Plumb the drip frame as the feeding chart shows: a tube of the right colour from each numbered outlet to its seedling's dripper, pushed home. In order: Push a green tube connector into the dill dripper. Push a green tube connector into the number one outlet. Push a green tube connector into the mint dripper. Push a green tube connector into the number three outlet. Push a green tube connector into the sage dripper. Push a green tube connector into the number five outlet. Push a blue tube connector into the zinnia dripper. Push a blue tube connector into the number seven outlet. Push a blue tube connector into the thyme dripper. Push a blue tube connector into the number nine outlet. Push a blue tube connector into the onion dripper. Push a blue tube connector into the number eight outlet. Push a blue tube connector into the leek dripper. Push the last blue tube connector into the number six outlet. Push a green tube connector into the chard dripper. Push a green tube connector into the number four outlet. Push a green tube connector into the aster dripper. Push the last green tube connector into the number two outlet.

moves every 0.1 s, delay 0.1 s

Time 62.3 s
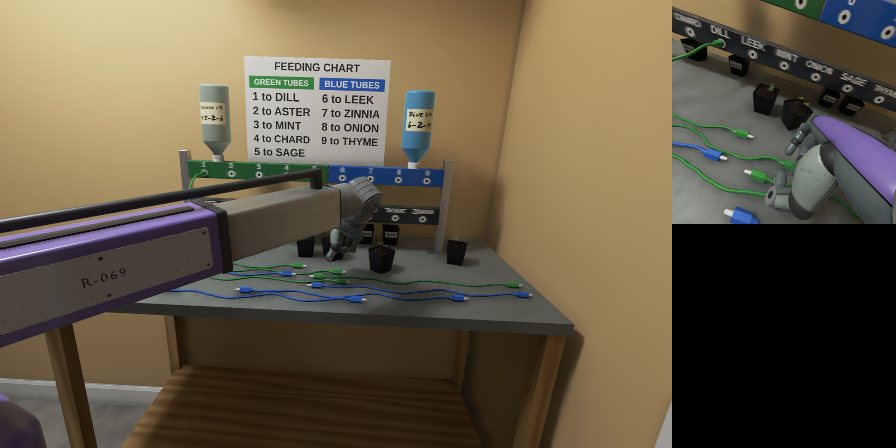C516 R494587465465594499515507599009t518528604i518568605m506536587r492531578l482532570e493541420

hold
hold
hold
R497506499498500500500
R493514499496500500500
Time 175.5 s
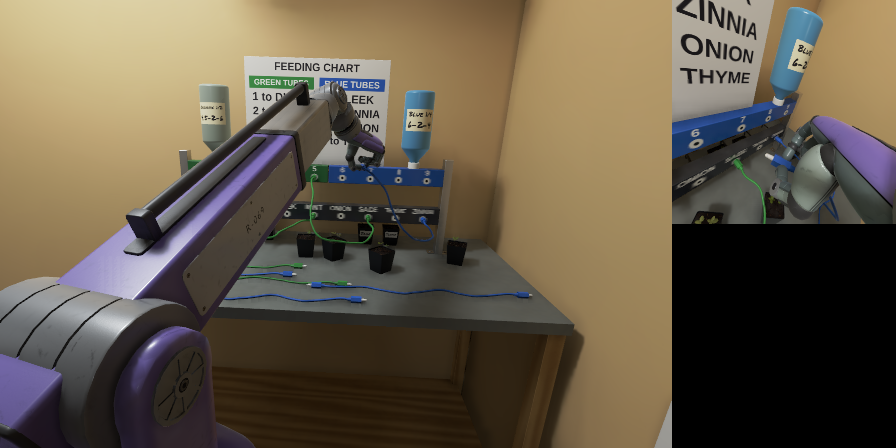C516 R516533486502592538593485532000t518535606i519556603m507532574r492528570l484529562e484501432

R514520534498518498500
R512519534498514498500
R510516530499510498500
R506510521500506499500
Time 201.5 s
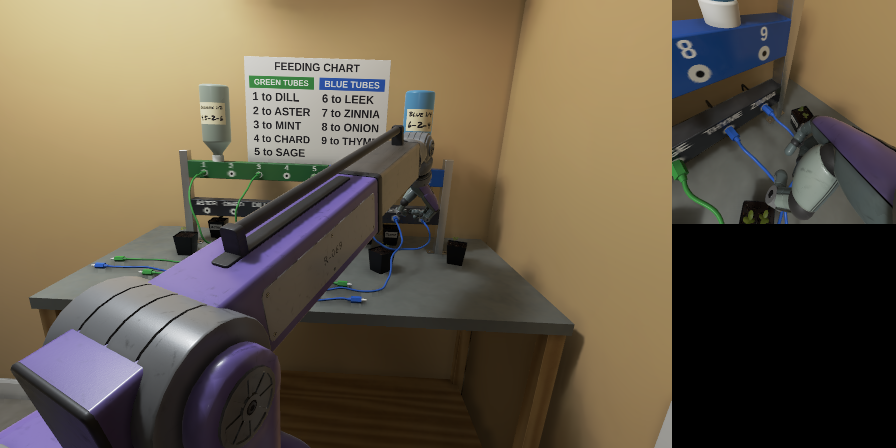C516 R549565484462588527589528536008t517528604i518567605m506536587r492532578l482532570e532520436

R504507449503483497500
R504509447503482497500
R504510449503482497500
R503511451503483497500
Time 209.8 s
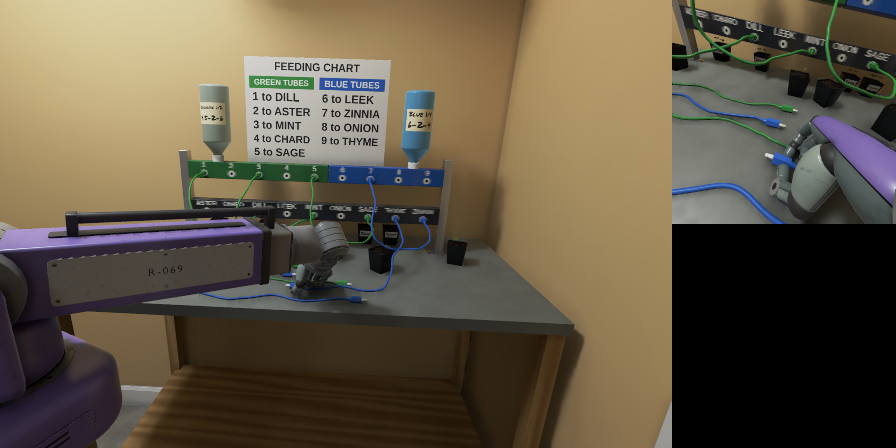C516 R474602448457590508519500598000t518536604i519560604m507533577r492529570l484530561e473557403

Rl501500504
Ri503484489
Rm500500499
hold
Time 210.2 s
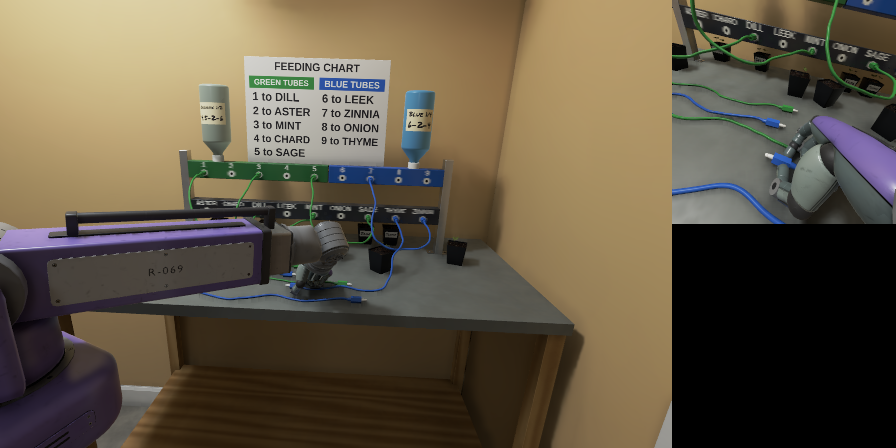C516 R474602448457590508519500598000t518536604i519559604m507532574r492528568l484530561e473557403

Rl501500503
hold
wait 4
R501492500501503500500
R505482501502506500500
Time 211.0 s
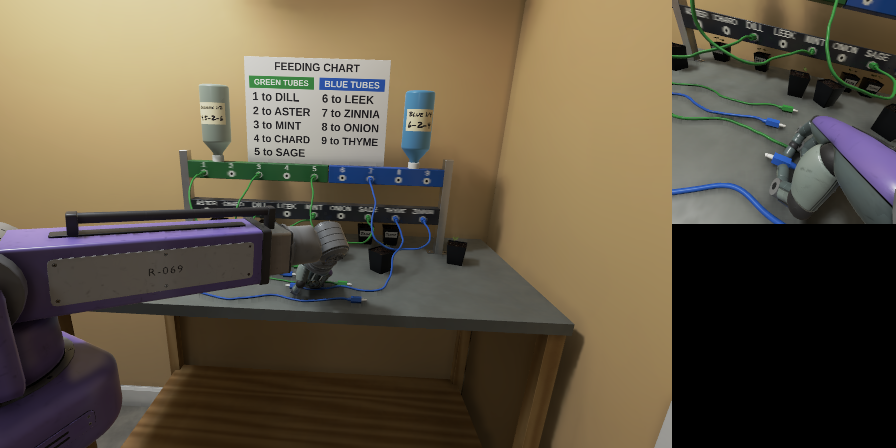C516 R474602448457590508519500598000t518536604i519559604m507532573r493528569l483529562e473557403

R512472504503510499500
R519465507504513498500
R525461510505516497500
R531460513505518497500
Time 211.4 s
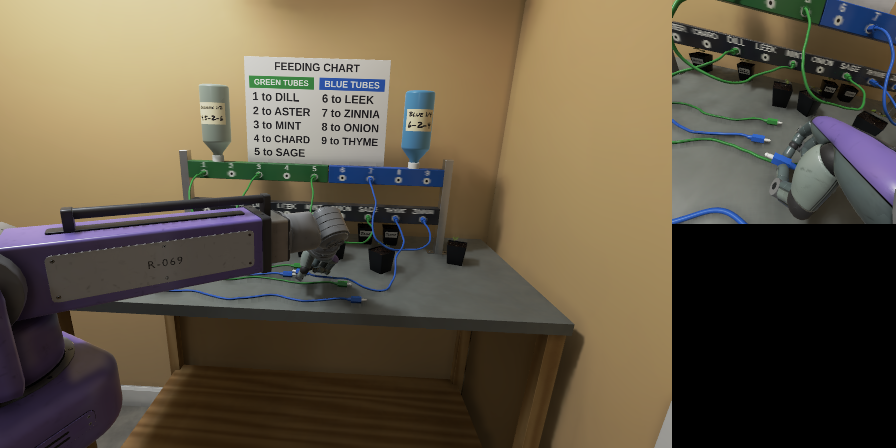C516 R479592451460590517532496595000t518536604i519559604m507532573r493528569l483529562e473549401

R535460515505519496500
R537463516505518495500
R538465517506518495500
R539466517506519495500
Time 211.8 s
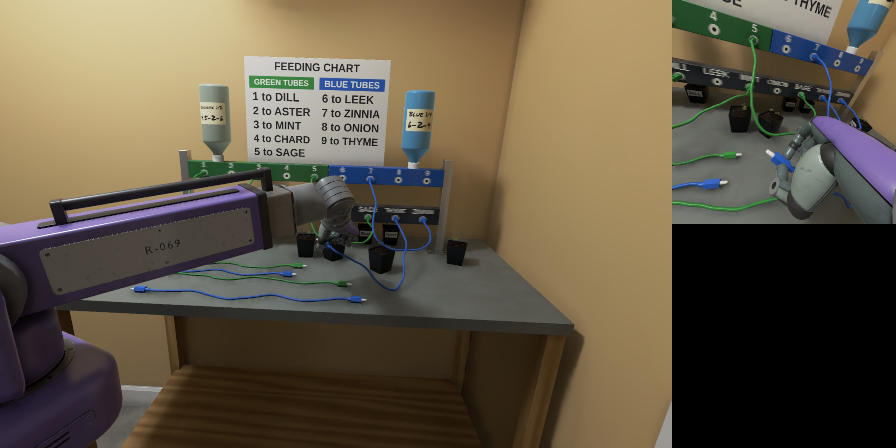C516 R496573459473590534558486581000t518536604i519557603m507532573r493528569l483529562e476535404

R541468517505519495500
R543469518505519494500
R544473520504519493500
R545475520504519493500
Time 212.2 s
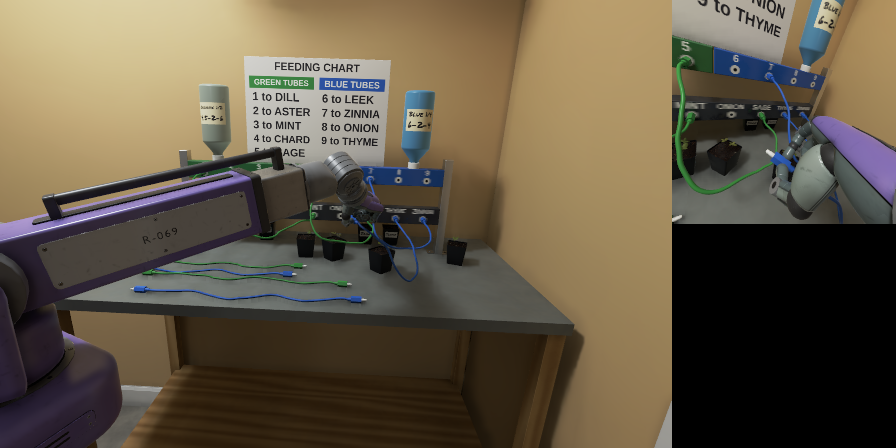C516 R512561466487589545574478564000t519536605i519557603m507532573r493528569l483529562e480529410

R547478521504519493500
R547481522504519493500
R546483522503519493500
R544485522502519492500
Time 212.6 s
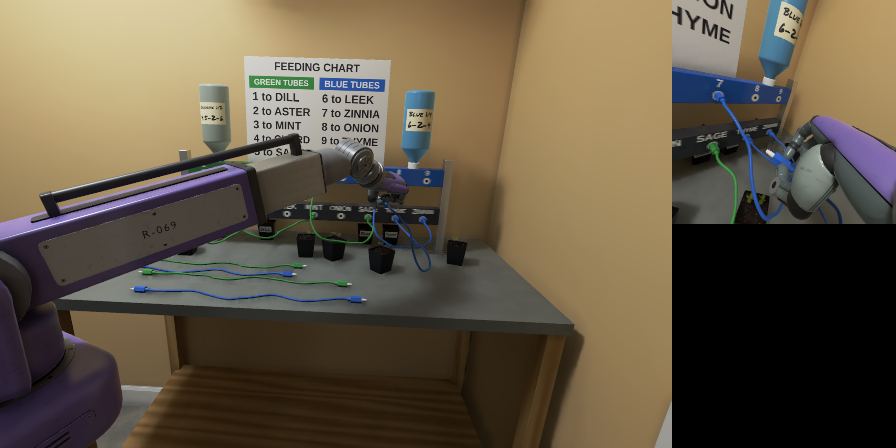C516 R532552476508586550586469540000t519536605i519557603m507532573r493528569l483529562e487524422

R542486523501519492500
R541487525501519492500
R539489528500519492500
R537492530500519492500
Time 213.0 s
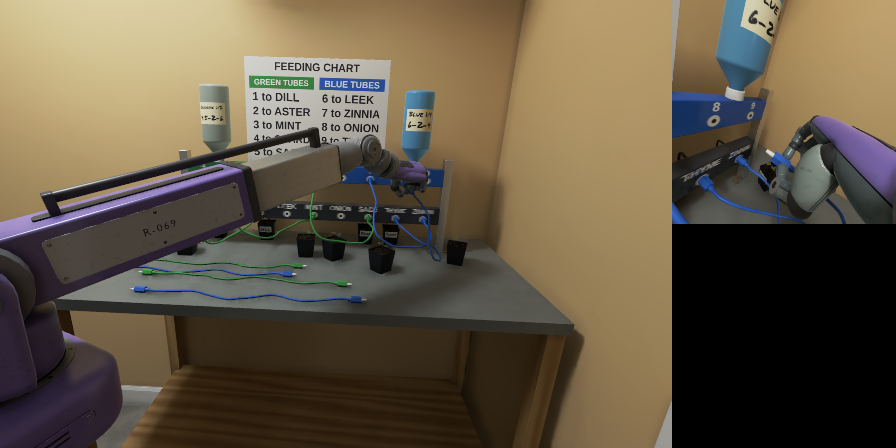C516 R551546486529583547590460516000t519536605i519557603m507532573r493528569l483529562e494522438

R530497531500516493500
R522500530499512494500
R513502524499507496500
R506503516500504497500
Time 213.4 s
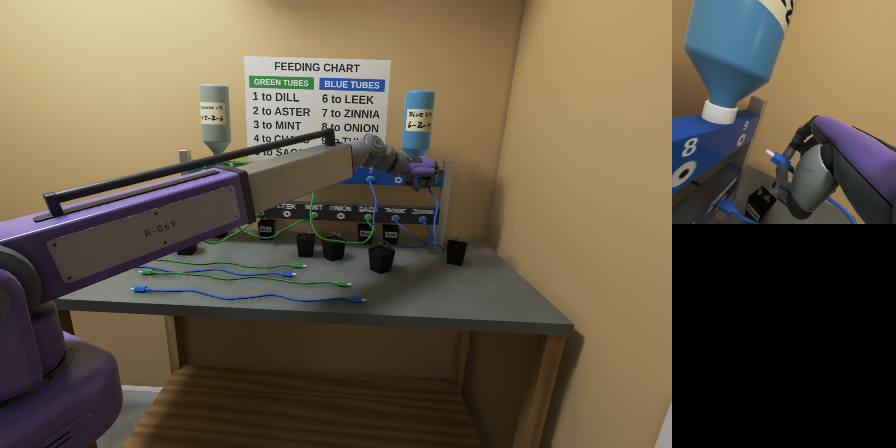C516 R564544499546580538587452496000t519536605i519557603m507532573r493528569l483529562e500523460

R502502507
hold
hold
hold
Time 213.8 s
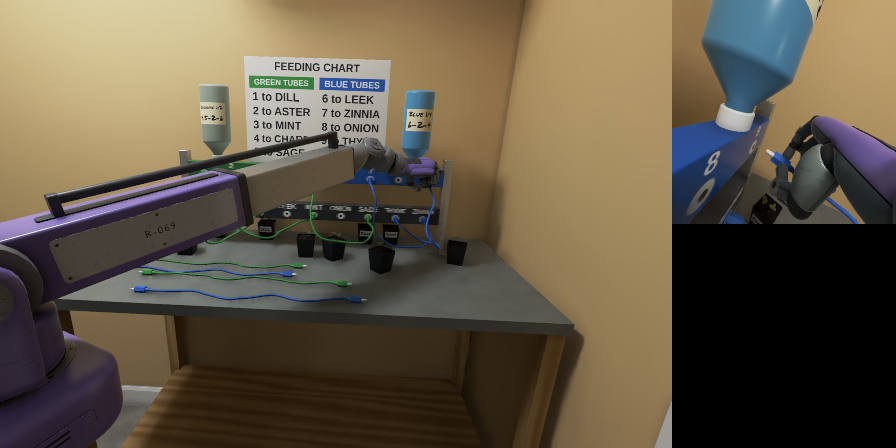C516 R566545503549579536586450493000t519536605i519557603m507532573r493528569l483529562e501524465

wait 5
R500499500
R501499502498499501500
R502499504496497501500
R502499504496497500500
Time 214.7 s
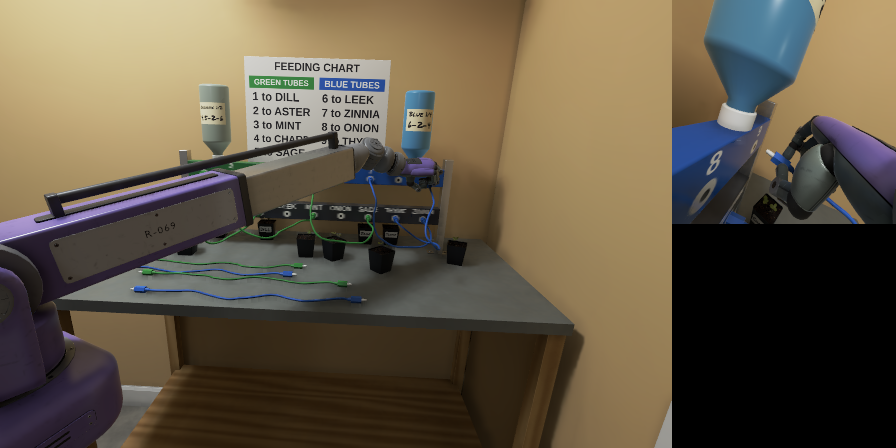C516 R566546504549580536586450494000t519536605i519557603m507532573r493528569l483529562e501524466

R502499504496497500500
R502499504496497500500
R503499504496497501500
R502499504497497501500
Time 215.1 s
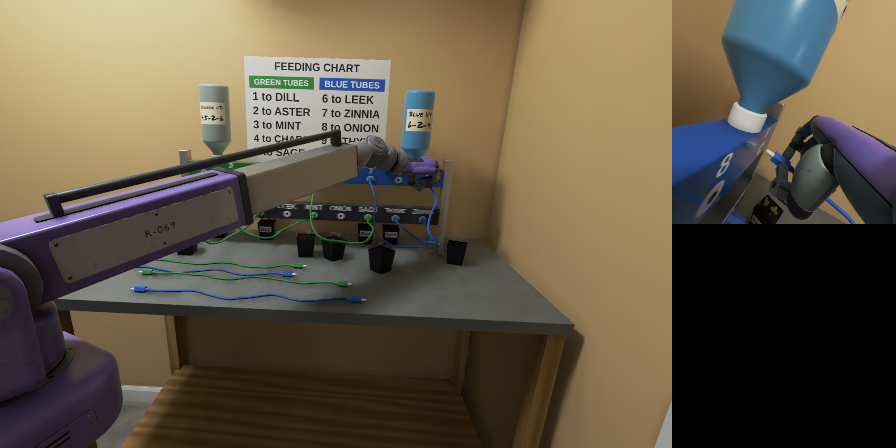C516 R567546506547582533586450501000t519536605i519557603m507532573r493528569l483529562e503523468

R501499504
R500499503
R499499503
R499499503
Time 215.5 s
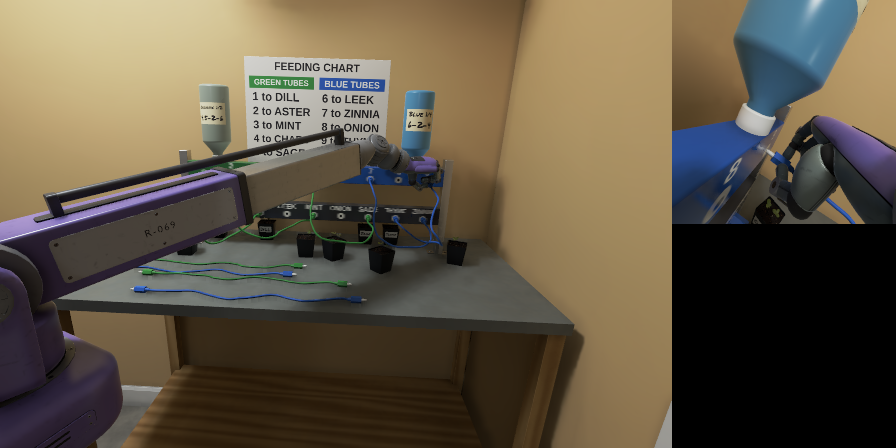C516 R568546508546583531587451505000t519536605i519557603m507532573r493528569l483529562e505523470

R500499504
hold
R499499499
hold
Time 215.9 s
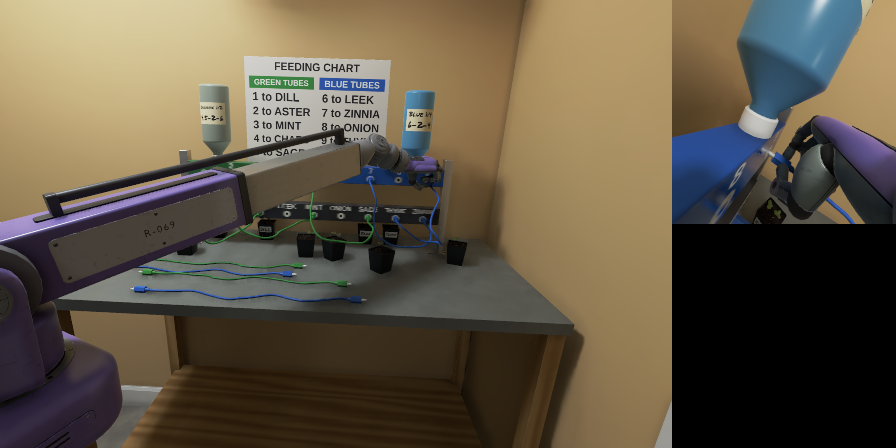C516 R568546509546583532587451505000t518536605i519557603m507532573r493528569l483529562e505523470

hold
hold
hold
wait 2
R498498501
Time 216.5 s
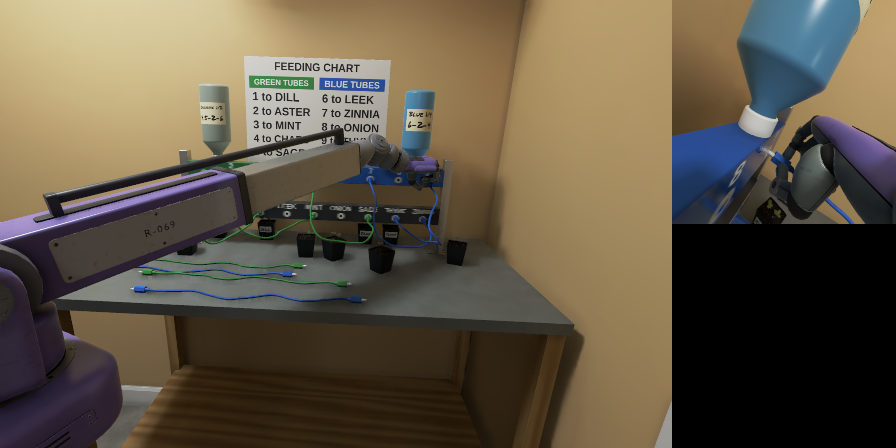C516 R568546509546583532587451505000t519536605i519557603m507532573r493528569l483529562e505523470

R497497502
R495495503
R495496505
R496497506
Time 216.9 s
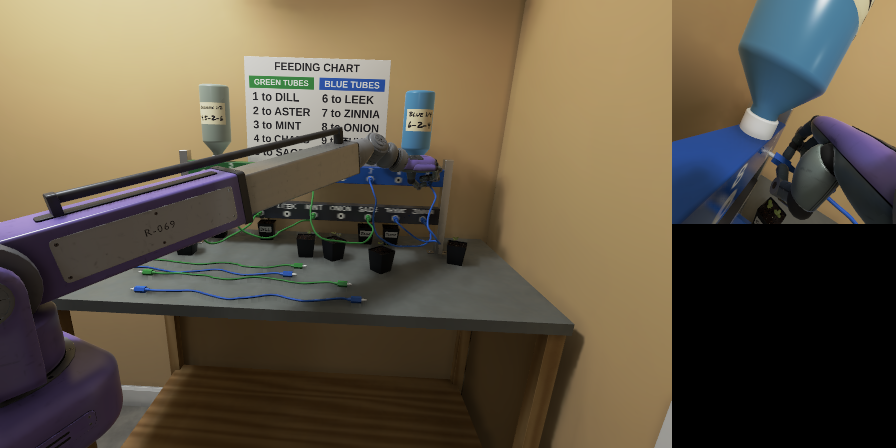C516 R567545509546583531587451505000t518536605i519557603m507532573r493528569l483529562e504522470

R497498507
R497499508
R497500509
R497500510
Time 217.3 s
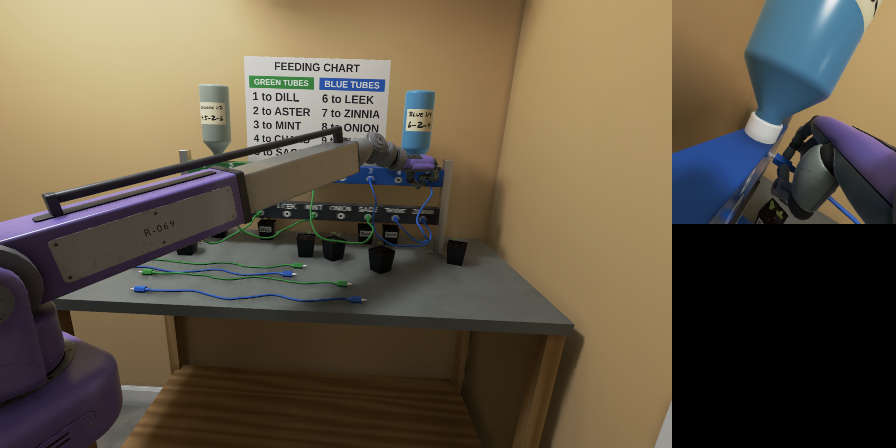C516 R567545511546583531587451504000t517536605i519558603m507532573r493528569l483529562e504522472

R497500511
hold
hold
hold
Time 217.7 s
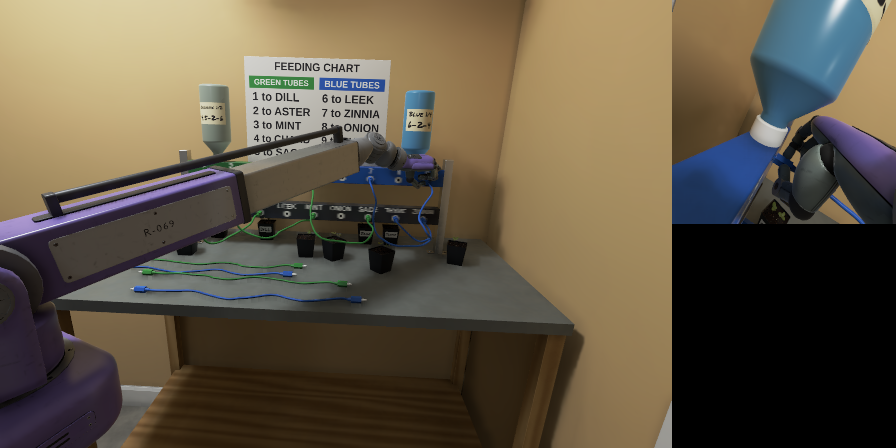C516 R567545512546583532587451504000t516537604i519558603m507532573r493528569l483529562e504522473

hold
hold
R498500502t503513491i503487491l500500502
R499499499500500500500t501506497i501494497r500500499l500500501
R499499498t500499500i500501500r500500501l501500500
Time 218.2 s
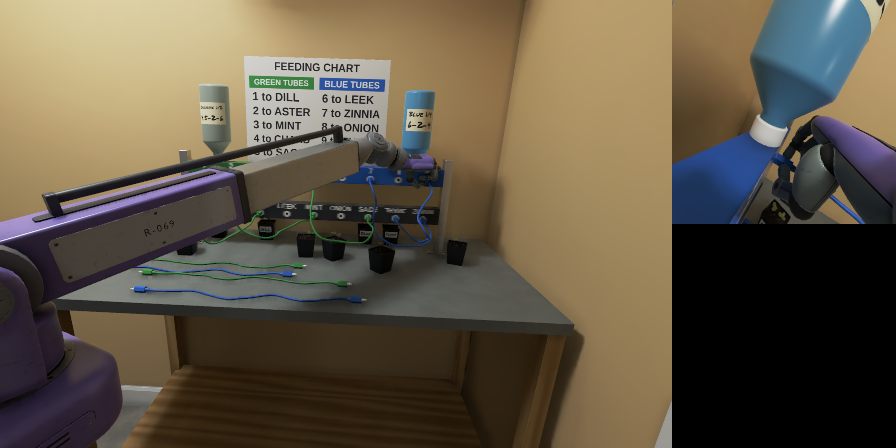C516 R567545512546583532587451504000t516537604i519558603m507532573r493528568l483529562e504522473

Rr500500501l501500500
R498498499t500499500i500501500
R497496498t500498500
R496492497t500497500i500501500r500500499
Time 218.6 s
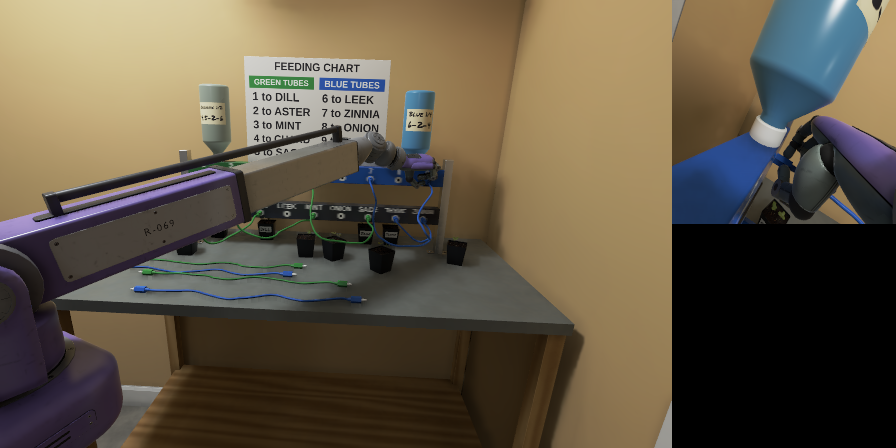C516 R566544512545583532587451504000t516536604i519561604m507532573r493528569l483529563e503521473

R495490496t500494500i499505501m500501503r500501501l500501502
R496492496t501494500i499507501r499500503
Rt501495500m500503509l500502505
Rm500502507r499501503
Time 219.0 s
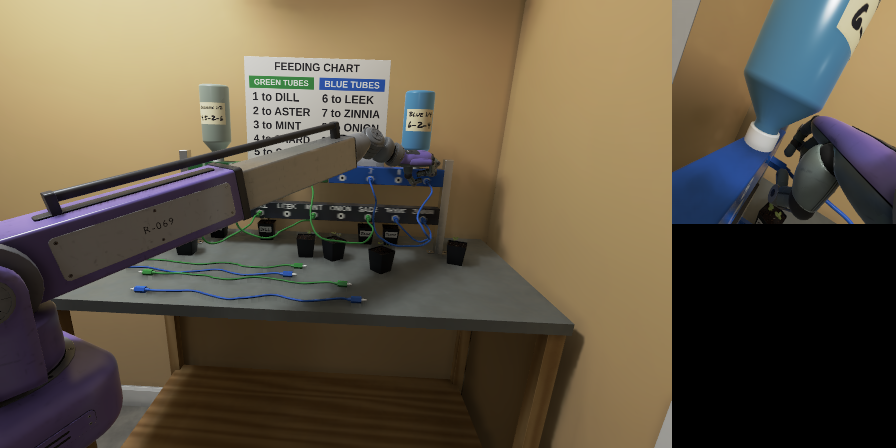C516 R565542511546583532587451504005t516530604i518566605m507533576r492529571l482529564e502519472

Rm500502506r499501503
Rr500501503l501501502
Rm499501503r500501503l501501502
R500498498m499501503r500501502
Rr499501502l500501502
